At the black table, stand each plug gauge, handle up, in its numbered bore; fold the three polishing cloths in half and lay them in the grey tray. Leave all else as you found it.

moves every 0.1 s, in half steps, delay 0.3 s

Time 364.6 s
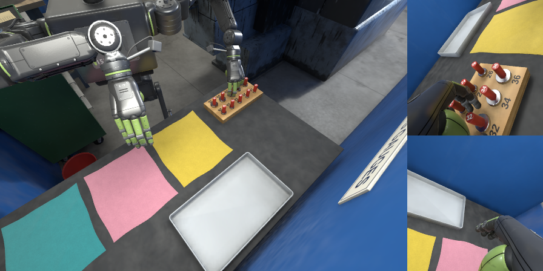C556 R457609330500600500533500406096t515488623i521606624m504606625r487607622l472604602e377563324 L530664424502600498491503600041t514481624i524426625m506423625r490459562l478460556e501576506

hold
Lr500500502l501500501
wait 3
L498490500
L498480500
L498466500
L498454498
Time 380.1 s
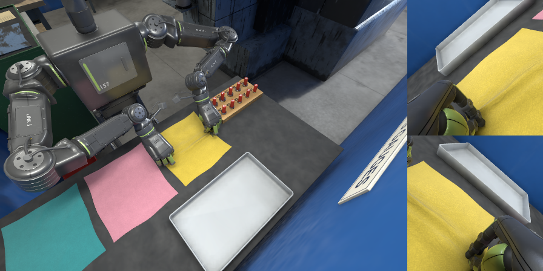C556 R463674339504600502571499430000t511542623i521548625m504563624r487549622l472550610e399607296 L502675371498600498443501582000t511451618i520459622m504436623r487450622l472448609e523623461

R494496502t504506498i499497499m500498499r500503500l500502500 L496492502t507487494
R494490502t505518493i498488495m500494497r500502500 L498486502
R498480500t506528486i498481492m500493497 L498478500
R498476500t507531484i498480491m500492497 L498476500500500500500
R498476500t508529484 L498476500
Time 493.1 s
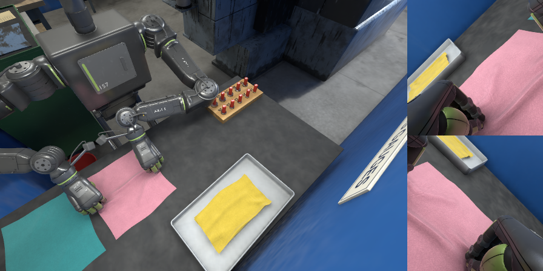C556 R410672294500600496574498433000t514537623i521545624m504543624r487547622l472549609e319603305 L448672326503600500445502584000t514457624i523450626m504451625r488453622l472451609e500631385

Rt501503499i500501500m500505500l500504500 Lt502496499i500503499m500500499r500497500l500496500
Rt500498500i500503501m500505501l500503500 Lt501500500i500500499m499499500
Ri500503500m500503501r500501500 Lt501500499
Lt500498499
Rt501501500 Lt501496498i500503499m500501499
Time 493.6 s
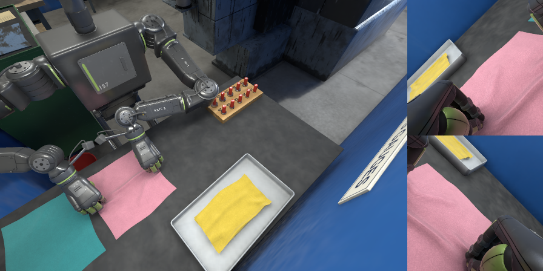C556 R410671294500600496574498433000t514537623i521546624m504547624r487551622l473552609e318603305 L448671326503600500445502584000t514457624i521449626m504450625r488451622l472450609e500631385

Rt501504499i500501500 Lm501501500r500499500
Rt501498500i501509502m500508501r499508501l498507502 Lt500505500i501495501m500493501r499492501l499493502
R500498502t501484501i502528504m499522502r499518502l498517503 L502498504t500522502i501484502m499479502r499479502l498479503
R500498500t501473501i501537502m500531501r500529501l499529501 L500498506t500534501i502468501m499470501r500469500l499472501
Rt500475501i500532499m500529499r501528499l501524500 L500498506t501531500i499473500m501471499r501476499l500476499
Rt500485500i499517498r501519498l502518498 L500498506i498482499
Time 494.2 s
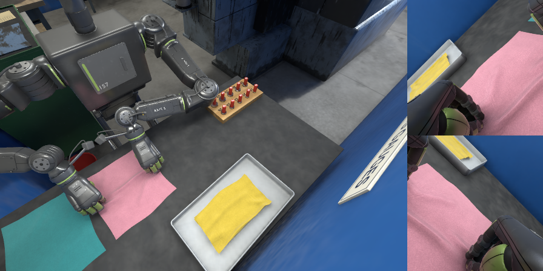C556 R410671294500600496574498433002t514534623i521548625m504553625r487555622l471556610e318603305 L448671326503600500445502584000t514459624i522446626m504446626r487445623l471443611e500631385

R500498502i499508499m500508499l502510498 L500498506t501507499i498492498r500492499l502491498
R498498500m500503500 L500498506l502494498
L500500506
R500496502502500500500 L500500508
R500496502 L500498508500500502500r500499500
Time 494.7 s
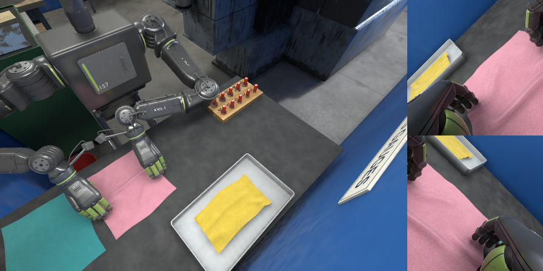C556 R410671294500600496574498433064t515507624i521586626m504586625r487587622l472588610e318603305 L448671326503600500445502584065t515493624i521414626m504413625r488415622l471413610e500631385

R500498500 L500498506
R500498500 L498498506
hold
R498498500 L500498506
hold
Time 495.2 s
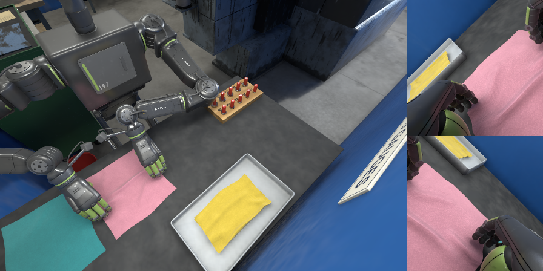C556 R410671293500600497574499433065t515506624i521587626m504587625r487587622l473588609e318603305 L448671328502600500445501584066t515494624i521413625m504413625r487412622l472410609e500631386

L500500504
hold
R502502502 L500502504
R500504502 L500504502
R500506504 L500506502
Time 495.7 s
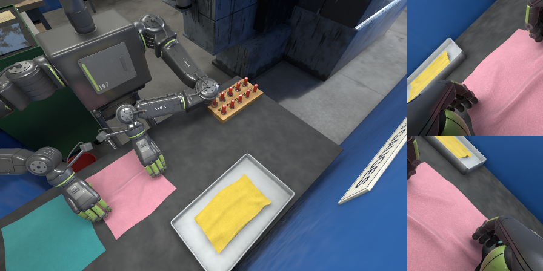C556 R409671293500600497574499433065t515506624i521587626m504587625r487587622l473588609e317603306 L448672328502600500445501584066t515494624i521413625m504413625r487412622l472410609e500632386

R500506504 L500506502
R500504502 L500506502
R500504502
L500502502
R502500502
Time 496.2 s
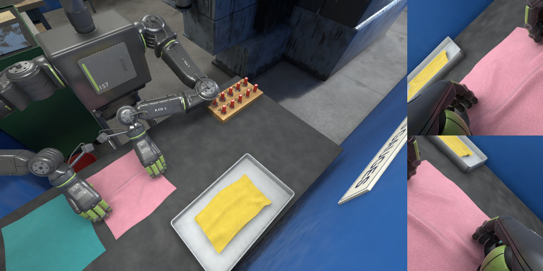C556 R409673293499600497574499433065t515506624i521587626m504587625r487587622l473588609e318603305 L448673328502600500445501584066t515494624i521413625m504413625r487412622l472410609e500632386

hold
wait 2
R500498504 L502500504m499500500
R500502504 L502504504
R500504502 L500506502
R500506502 L500508502
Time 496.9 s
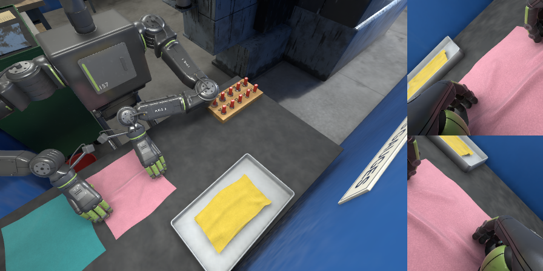C556 R410673293499600497574499433066t515506624i521587626m504587625r487587622l473588609e318603305 L448674328502600500445501584066t515494624i521413625m504413625r487412622l472410609e500633386

Lt500499501m500499501
L502506504t500499501
Ri501500499
hold
hold
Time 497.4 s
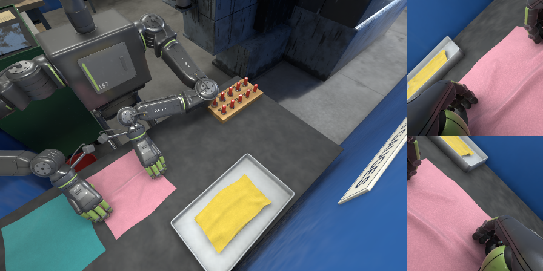C556 R410674293499600497574499433066t514506624i521587626m504587625r487587622l473588609e319603305 L448674328502600500445501584066t515494624i521413625m504413625r487412622l472410609e500633386

hold
Rt501501501
R498504502
hold
Rt501501500m501500500 Lt499500499
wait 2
R500504502t501500500 Lm501499500
hold
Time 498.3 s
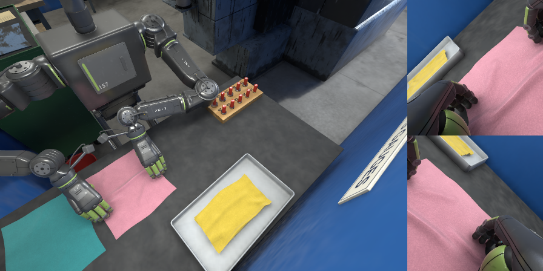C556 R410674293499600498574499433065t515507625i521587625m504587625r487587622l473588609e318603305 L448674328502600500445501584066t515494624i521413625m504413625r487412622l472410609e500633386

L500506504498500498500
Rm499500500
R500506504 Lt499499501m500499500
Rt502501500 L502508502t500499501m499500500
Rm500500501
R498504502
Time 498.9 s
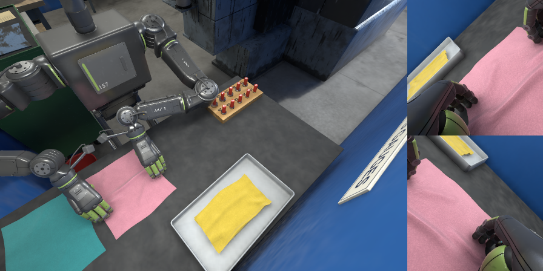C556 R410674293499600498574499433066t515506624i521587625m504587625r487587622l473588609e318603305 L447674328502600499445502584066t515494624i521413625m505412625r487412622l472410609e500633386

L502506504
hold
hold
Rt501506501i500494501m500495500r500495500l500498500 Lt501495500i500505500m500505500r500504500l500505501
Rt500506500 Li500506500r500505500l500506500
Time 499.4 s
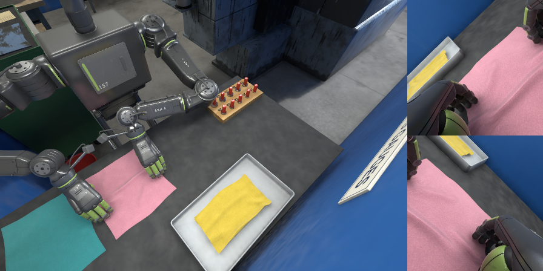C556 R410674293500600497574498433065t515506624i521587625m504587626r487587622l473588609e318603305 L447674328502600499445502584066t514493624i521413625m504412625r487412622l472410609e500633386

R500506502t500505500i499494500r500495500 Lm500505500l500506500
Ri500495500m500495500r500495500l499501499 Li500505500m500505500r500505500l500504500
Rt501500500i500495500m500495500r500495500l499503498 Lt500495500i500505500m500505500r500505500l500505500
Ri500495500m500494500r500495500l499503498 L504508500i500505500m500505500r500505500l500505500
Ri500495500r500495500l499508498 Lt500499500i500505500m500505500r500505500l500504500
Ri500494500m500494499r500495500 L504506502i500505500m500505500r500505500l500505500
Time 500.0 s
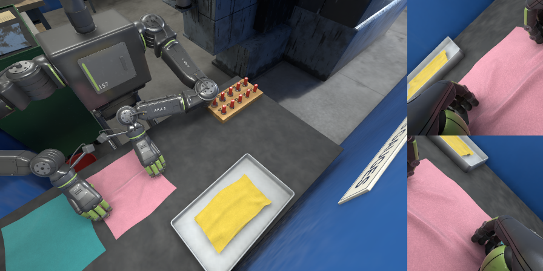C556 R410674293500600497574498433060t514507624i521580625m504585626r488581622l473583611e318603305 L447674328502600499445502584059t515492624i521419625m504418625r487418622l472417609e500633386

Ri500495500r500495500 Li500505500m500505500r500505500l500505500
Ri500494500m500494500r500495500 Li500505500m500506500r500505500l500505500
Ri500494500m500495500r500495500 Lt500498500i500504500r500506500l500505500
Ri500493499m500495500r500495500 L502508504500500498500i500504500m500506499r500506500l500505500
Ri500498499m500495500r500495500 Li500505500m500506499r500506500l500505500
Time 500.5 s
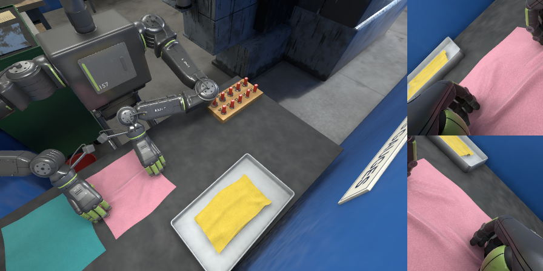C556 R410674293500600497574498433056t515505624i521573626m504579625r488573622l472590609e318603305 L448674328502600499445502584054t515494624i521427625m504423626r488426622l472425609e500633386

Rm500495500r500494500 Lm500506499r500506500l500505500
Rm500495500r500494500 L502506504i500505500m500505500r500506500l500505500
Rr500494500 Li500505500m500505500r500506500l500505500
Rt500505500i500499500m500499499r500503500 Li500506499m500505500r500506500l500505500
Rt501512500i500496499m500498499 Li500502499m500505500r500506500l500505500
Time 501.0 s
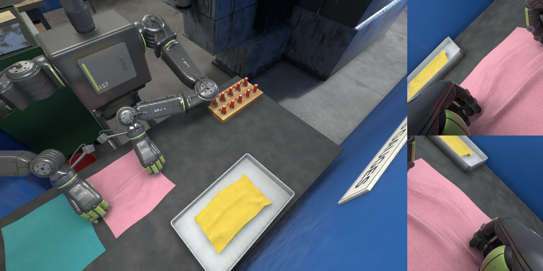C556 R410674293500600497574498433051t515505624i521570625m504573625r488565622l472590609e318603305 L448674328503600499445502584047t515494624i521433625m504430625r488435622l472433609e500633386

Rt501519500i499493499m500496499 L500508504m500505500r500506500l501505500
Rt502521499i499491498m500495499r500501500 Lm500505500r500506500l501506500
R500504500t502521498i500493499m500495499r500499500 Li500499500m500505500r500506500l500505500
Rt502520497i500495499m500495499r500497500 Lm500505500r500506499l500505500
Rt502518497i500495499m500494499r500495500 L504508502m500505500r500505499l500505500
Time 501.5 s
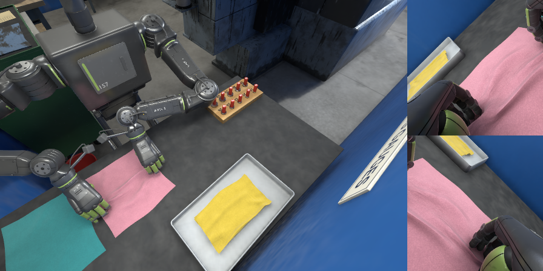C556 R410674293499600498574499433046t514508624i521567625m504571625r488566622l472590609e318603305 L447674328503600499445502584042t515493624i521436625m504437625r487444622l472441609e500633386

Rt501515498i500495500m500494500r500494500 Li500499500m500506499l500505500
Ri500495499m500495500r500495500 Lt501486500i500502500m500502499r500492500l500494500
Rt501511498i500495499m500496500r500496500 Lt501479499i500506499m501503498
Rt501509498i500495499m500495499r500495500 Lt502472497i500509498m501504498r500493500l501494500
Ri500495500r500495500 Lt502473497i500508498m500505499r500499500l500499500
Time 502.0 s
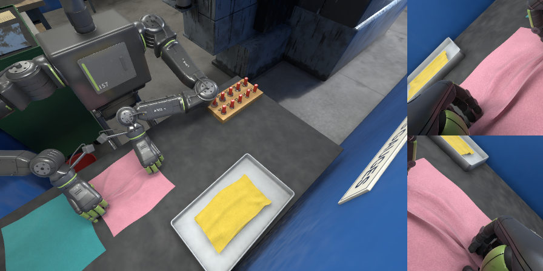C556 R409674294499600498574499433021t515524623i521557623m504562624r488561622l472590609e318603305 L448674328503600499445503584041t514494624i521435625m504442626r487453621l472449609e500633386

R502504500t500505499m500496500 L506506498498500498500t502475496i500506498m500505499r500502500l500503500
Rt500506499i500495499m500496500r500496499 Lt502482496i499505499m500505499r500504500l500504500
R500506502i500495499 Lt501488497i499505499m500505499r500505500l500505500
Rt500508498i499495499m500497500r500497500 L504504500m500504500
Rt500509498i499495499m500497500r500498500 L502504502t500494499i500504500m500504500r500504500l500504500
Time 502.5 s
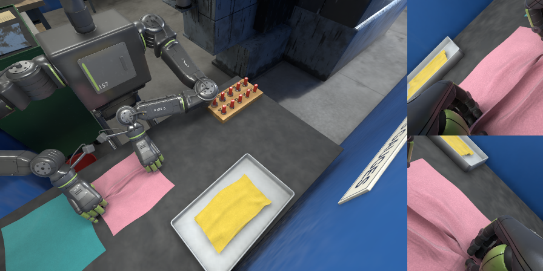C556 R410674293500600497574498433006t516533622i521552623m504556623r488554622l472590609e318603305 L447674329503600500446502584012t515473623i521445623m504448624r487445621l472443609e500633386

R498506502i499494499m500497500r500498500 L502506502t500493499i500505500m500504500r500504500l501503500
R498504502t501510497i500493498m500497499r500498500 L502508502t500492498i500506499m500505499
R498506502t501511497i500493498m500496499r500497500 Lt500490498i500506499m501505500
Ri500492497m500496499 L502508504i500507498m501505499
R498506502 Lt501488497
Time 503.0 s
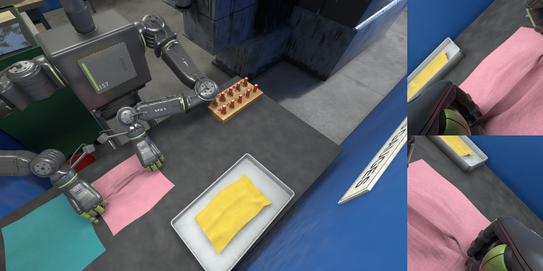C556 R410674293500600497574498433003t516533622i520550624m504553624r488550621l472590609e318603305 L448675328503600499446503584000t516466622i520449623m504453624r487452622l472450610e500633386

Rt500512497m501496499 L500508504i500508497
Ri499492497 Lt500487496
L500506504
R498504502i499491497m500495498
Rt500513496 Li498508497
L500508504
Rt500514496i499491497
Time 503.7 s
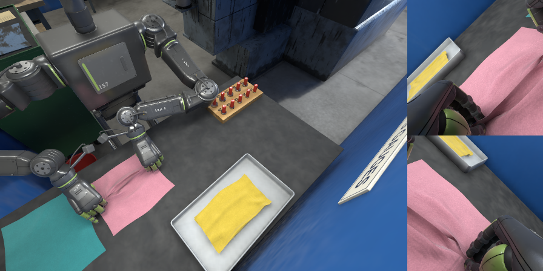C556 R410674293500600497574498433002t516534623i521549625m505551625r488547621l472590609e318603305 L448674328503600499446503584000t517466623i522451624m504454625r487453621l473451610e500633386

Rm500496499
Ri499491496m500495498
R498504502t501511496i499492496m500496499
hold
hold
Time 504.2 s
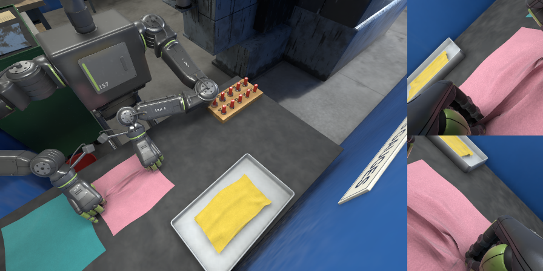C556 R410674293500600497574498433000t516538622i521546624m504548623r488547621l472590609e318603305 L448674328503600498446503584000t516466623i520451625m504454625r487453621l473451610e500633386

hold
hold
R498502502 L500506504
R498500502 L500504504
R498496502 L500500504
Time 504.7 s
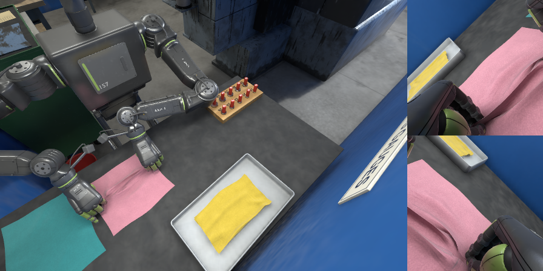C556 R410674293500600497574498433000t515539622i521546624m504545623r488547621l472590609e318603305 L448674328503600498446503584000t516466623i520451625m504454625r487453621l473451610e500633386

R500492502 L502496504
R502488502t502510497 L502490504
R502486502 L502486502t500486496
R502486502 L502486502i500508497
R502486502 L500486502
R502486502 L500486502
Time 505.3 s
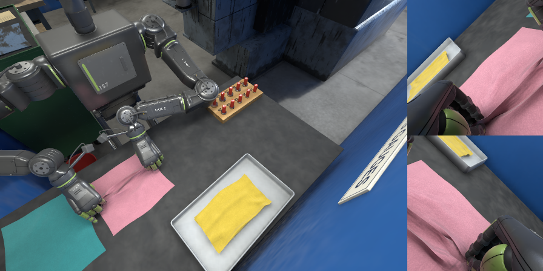C556 R410672293499600498574499433000t514539622i521547624m504545623r488547621l472590609e318603305 L448673328503600499446503584000t516466623i520451625m504454625r487453621l473451610e500633386

R502486502 L502486502i499509497
R500486502 L502488502
R500490502i499492497m500500499r500502500 L502492502t500487496
Ri499494497r500504500 Lt500486495i498510496
hold
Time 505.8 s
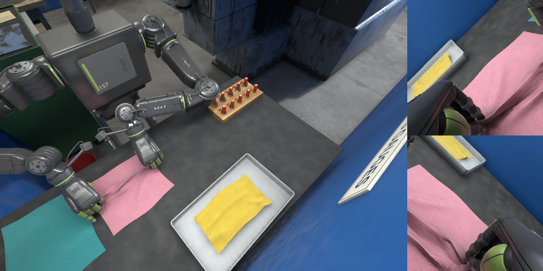C556 R410669293500600497574499433000t514540622i521547624m504546623r488547621l472590609e318603305 L448670328503600499446503584000t517465623i522451625m504455625r487453621l473451610e500632386

Rt502508497i499495498m501500500l500499500
R502498504t501500499i500503500m500507502r500504500l500496501
R504496506t500487502i501514502m499514502r499515501l500491501 L500496502500502500500
R506496506500498500500t500481502i501520501m500518501r500517500l500486500 L502494504500504500500
R508494508t500483502i500516501m500518501 L502492504498504502500
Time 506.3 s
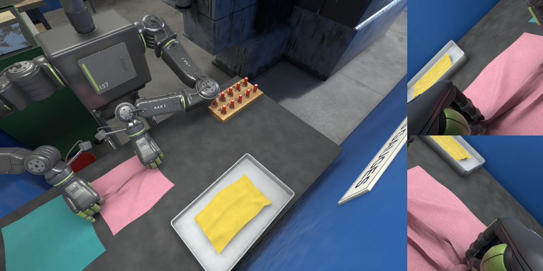C556 R410668293500600497574499433000t515541622i521549625m504548623r488551621l472589609e317602306 L449669328503600499446503584000t516465623i520451625m504455625r487453621l473451610e500631386

R510494510498498500500i500512499r500509500 L502490502498504502500
R510494510498496500500i499505499m500506500r500505500 L502490502500506500500
R510496510t500499500 L502490504500506500500
R512496510500496500500 L500490504498504502500
R512498510 L502492504498504502500
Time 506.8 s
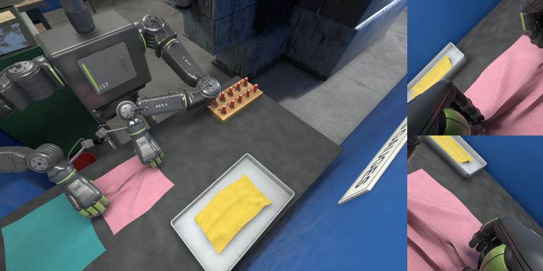C556 R412668294500600497575498434033t515522624i522570626m504570626r488570622l472574609e319602305 L449668328503600498449503586000t516465623i520451625m504455625r487453621l473451610e502631386

R510498510498498500500 L502492502500506500500
R508500510498498500500 L502492502500506500500
R508500508 L500492502
R504500506500498500500 L500494504500502502500
R502498504
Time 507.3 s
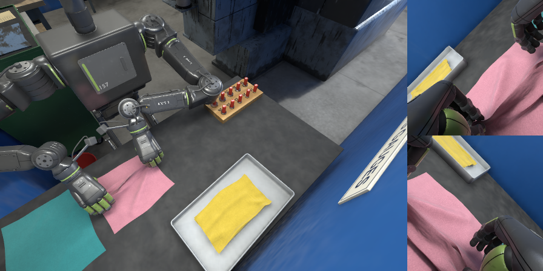C556 R415668297500600496577498436035t514522624i521571625m504571625r488572622l472574609e322602303 L449666328502600498453503588000t516465623i520451625m504455625r487453621l473451610e503629387

hold
hold
R500500504
R500504504
R500506504
R500508504
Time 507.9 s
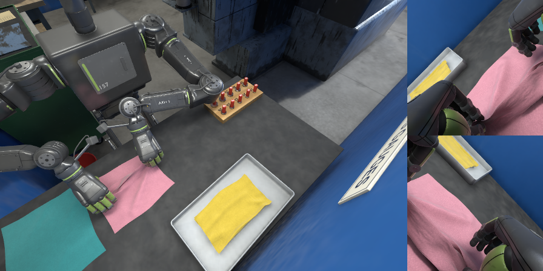C556 R416668297500600496578498437035t514522624i521571625m504571625r488572622l472574609e323603302 L449665328501600498454502589000t516465623i520451625m504455625r487453621l473451610e504629388

R500512506
R500512506
R500512504
R500510504
R500506504
